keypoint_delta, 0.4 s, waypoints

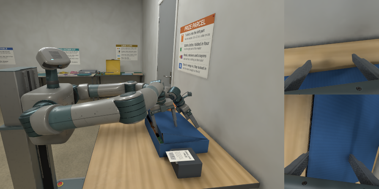R 148 430 850, 25 97 5, 95 -26 17, 108. L 354 463 1004, 57 82 10, 18 0 -98, 125. Base. Camera 1302, 0 26 97, 100 -1 0

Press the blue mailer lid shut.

R501504500468499494503508500 L500500500
